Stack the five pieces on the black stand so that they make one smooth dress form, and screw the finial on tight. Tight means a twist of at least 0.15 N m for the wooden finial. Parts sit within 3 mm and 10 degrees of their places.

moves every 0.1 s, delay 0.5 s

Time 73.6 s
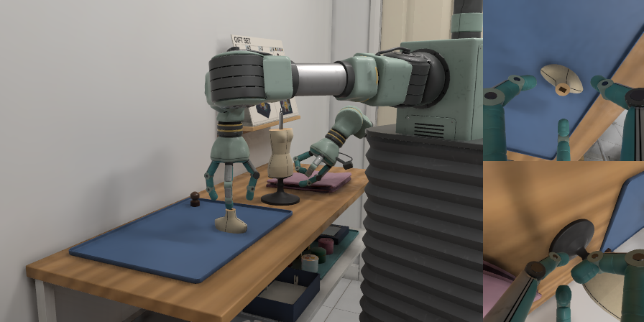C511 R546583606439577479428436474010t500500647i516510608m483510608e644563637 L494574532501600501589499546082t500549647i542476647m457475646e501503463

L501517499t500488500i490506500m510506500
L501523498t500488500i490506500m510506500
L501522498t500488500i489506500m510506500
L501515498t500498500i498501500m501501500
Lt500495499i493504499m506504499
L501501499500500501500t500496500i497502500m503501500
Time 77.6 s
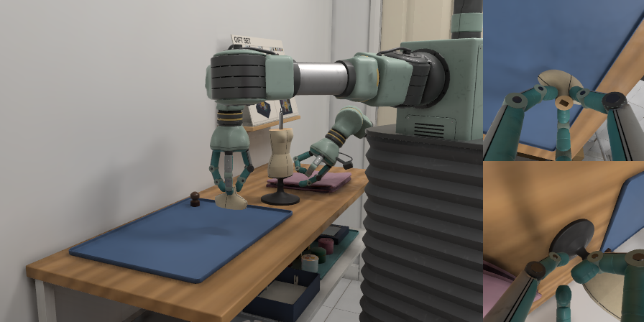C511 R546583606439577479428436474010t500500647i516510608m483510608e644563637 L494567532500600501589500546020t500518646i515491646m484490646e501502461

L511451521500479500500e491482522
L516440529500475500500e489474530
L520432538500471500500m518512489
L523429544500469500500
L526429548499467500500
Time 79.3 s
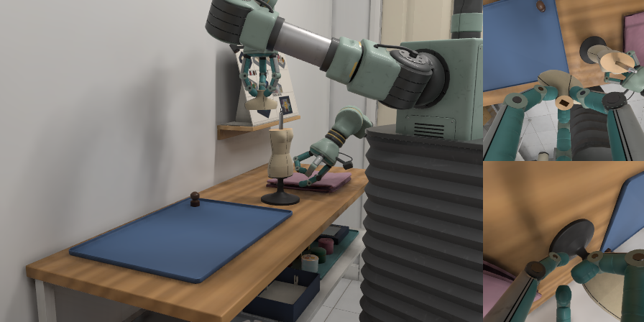C511 R546583606439577479428436474010t500500647i516510608m483510608e644563637 L514511576500600500511500599020t500518646i515491646m483491646e498471510

hold
hold
hold
hold
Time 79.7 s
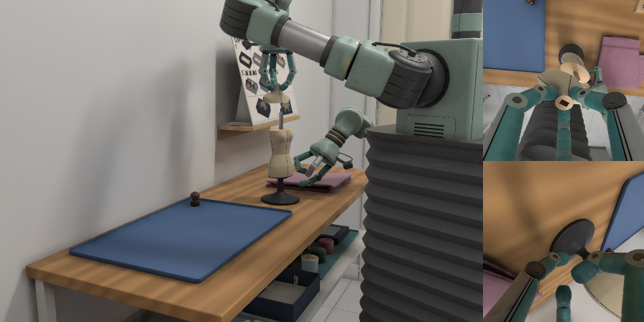C511 R546583606439577479428436475010t500500647i516510608m483510608e644563637 L525510596499600499483500599020t500518646i515491646m483491646e504469532

hold
hold
hold
hold
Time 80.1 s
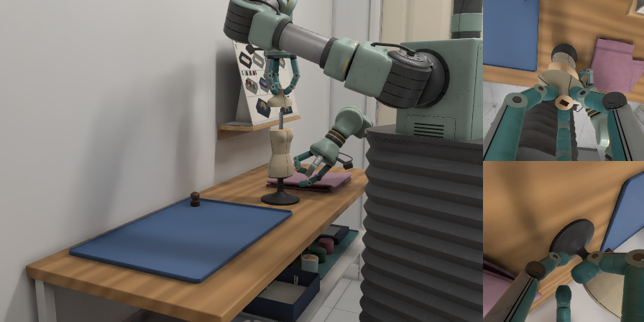C511 R546583606439577479428436474010t500500647i516510608m483510608e644563637 L527513601499600500479500598020t500518646i515491646m483491646e505471537

L503499498501501500500
L505500497
L505501497
L504503498
L502506499
L502508499
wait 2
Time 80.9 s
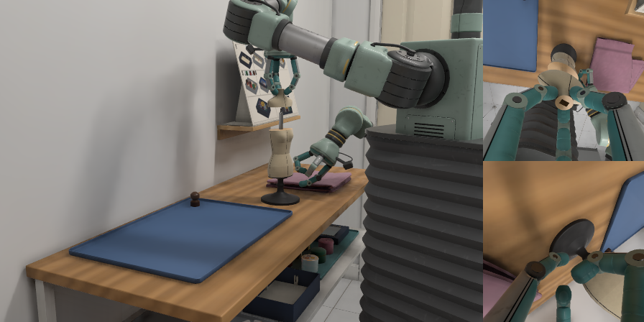C511 R546583606439577479428436475010t500500647i516510608m483510608e644563637 L527513601499600501479499598020t500518646i515491646m483491646e504471536

hold
hold
L500502499
L499505499
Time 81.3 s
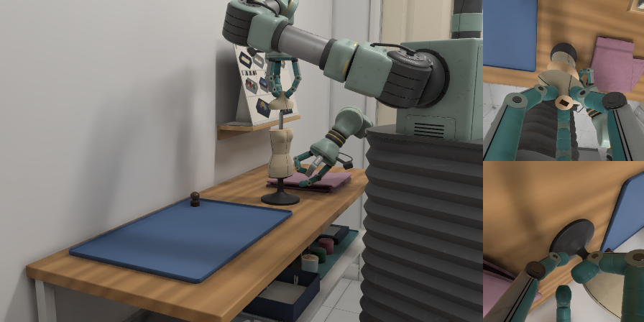C511 R546583606439577479428436474010t500500647i516510608m483510608e644563637 L528515601499600501480499598020t500518646i515491646m483491646e504473536

L499510499
L500512499
L502517499
L502521499
L502524499
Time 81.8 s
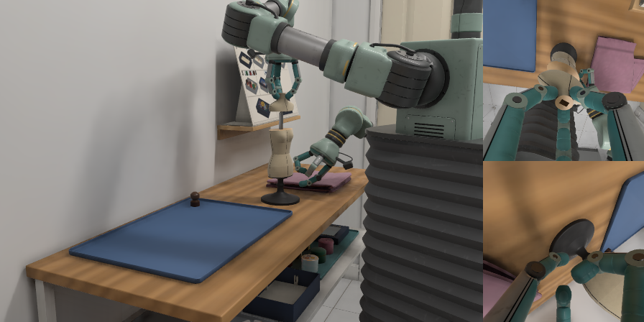C511 R546583606439577479428436474010t500500647i516510608m483510608e644563637 L528517600499600501480499598020t500518646i515491646m483491646e503474536

L501523499
L501519499
L501514499
L501508499
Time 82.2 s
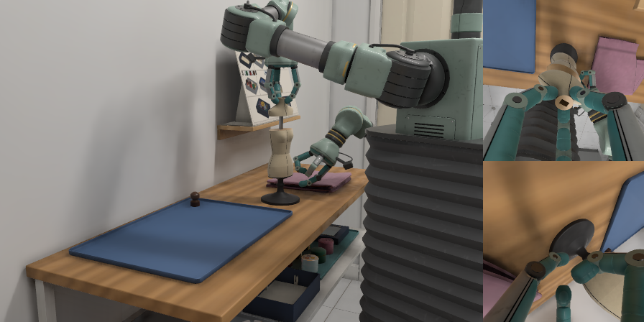C511 R546583606439577479428436474010t500500647i516510608m483510608e644563637 L528520600499600501480499598020t500518646i515492646m483491646e503476536

hold
hold
hold
Lt500492496i491506495m510506495
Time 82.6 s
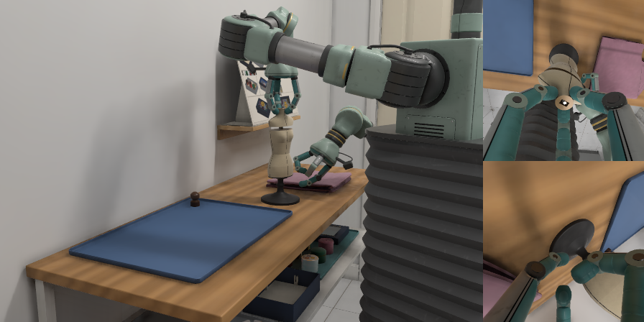C511 R546583606439577479428436475010t500500647i516510608m483510608e644563637 L528528600499600501480499598020t500518646i515492646m483491646e501481536

Lt500499500i499500500m501500500
Lt500502500i501499500m499499500
Lt500503500i502499500m498499500
Lt500504500i503499500m497498500
Lt500508500i508496500m493496500
Lt500508500i509495500m492495500
Lt500506500m494497500
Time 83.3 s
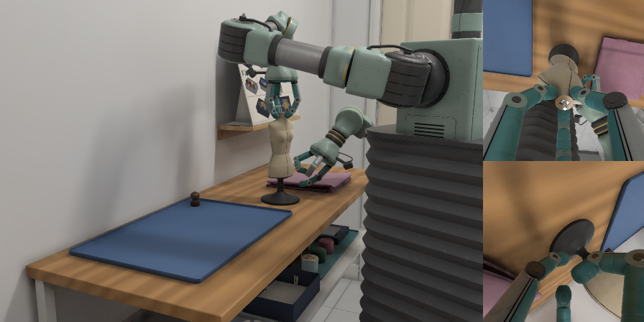C511 R546583606439577479428436474010t500500647i516510608m483510608e644563637 L528530600499600501480499598023t500520646i516491646m482490646e501482536

hold
Lm499499500
L501490499
L501475500
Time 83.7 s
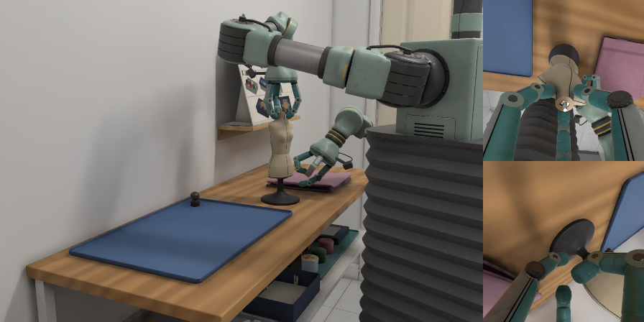C511 R546583606439577479428436475010t500500647i516510608m483510608e644563637 L528530600499600501480499598034t500526646i521488646m478488646e501483536

L492462497
L477456493
L456463487500496500500
L437477483500488500500
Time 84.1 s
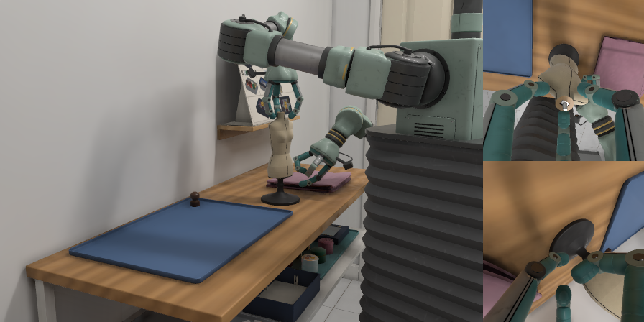C511 R546583606439577479428436474010t500500647i516510608m483510608e644563637 L528530600499600501480499598044t500530646i526485646m473485646e501483536

L426495480500479500500
L422512478500471500500
L427529478500466500500
L436546480500463500500
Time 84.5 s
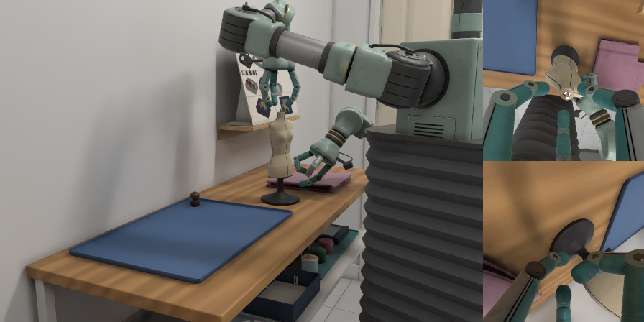C511 R546583606439577479428436475010t500500647i516510608m483510608e644563637 L524520600499600501480499598045t500530646i526485646m473485646e502477535

L448559483499461501500
L458569487499460501500
L465573489500459501500
L467575489500459501500
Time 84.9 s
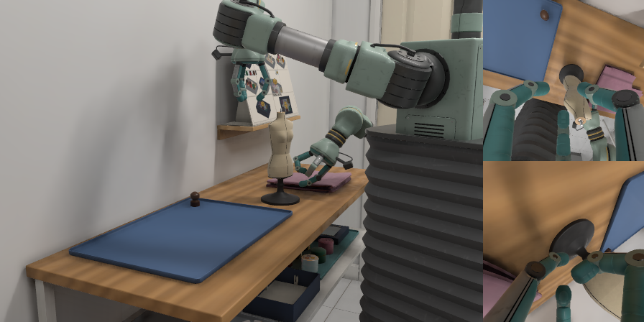C511 R546583606439577479428436474010t500500647i516510608m483510608e644563637 L501518593500600501459499591045t500530646i526485646m473485646e500474525

L468575489500461501500
L468574489500463501500
L470567490500468500500
L473555492501473500500
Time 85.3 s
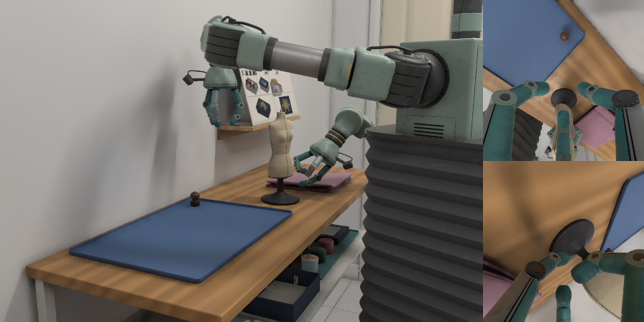C511 R546583606439577479428436474010t500500647i516510608m483510608e644563637 L484537588500600500425500566045t500530646i526485646m473485646e495485519

L480537494501481500500
L489520496501489501500
hold
L500501499
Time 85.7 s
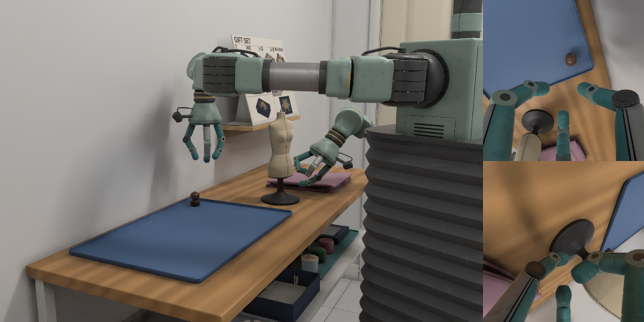C511 R546583606439577479428436474010t500500647i516510608m483510608e644563637 L473561585500600499404500529045t500530646i526485646m473485646e493501517

hold
hold
L502510502
L503522503
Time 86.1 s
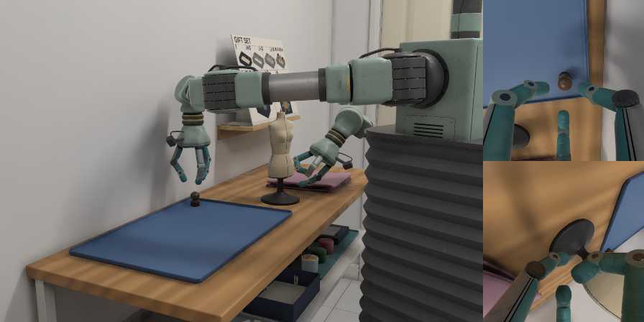C511 R546583606439577479428436474010t500500647i516510608m483510608e644563637 L466573583500600500400500508045t500530646i526485646m473485646e493510517

L503533503
L503533502
L502524501
L502512500
hold
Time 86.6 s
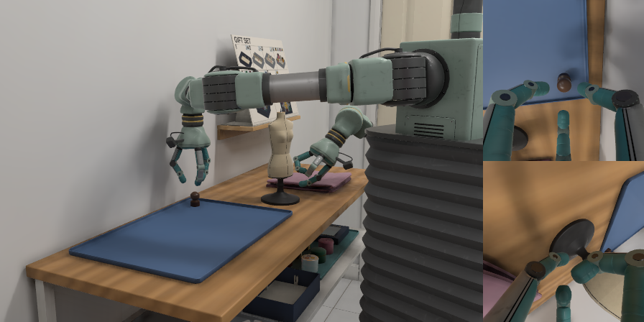C511 R546583606439577479428436474010t500500647i516510608m483510608e644563637 L466574583499600500400499508045t500530646i526485646m473485646e493511517

hold
hold
hold
hold
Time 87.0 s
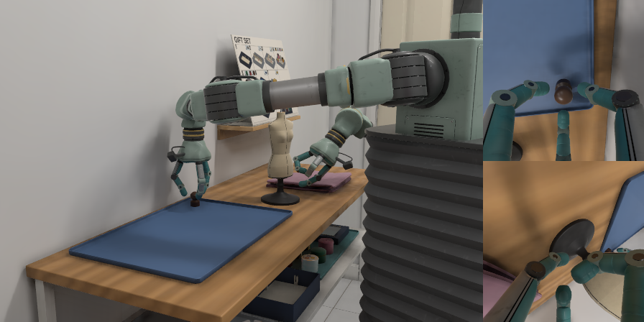C511 R546583606439577479428436474010t500500647i516510608m483510608e644563637 L467584584500600500400500508045t500530646i526485646m473485646e494516519

hold
L502498500
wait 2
Lt500496500i496502500m504502500
hold
Lt500496500
Lt500496500i496502500m504502500
Lt500496500m504502500
Lt500496500i496502500m504502500
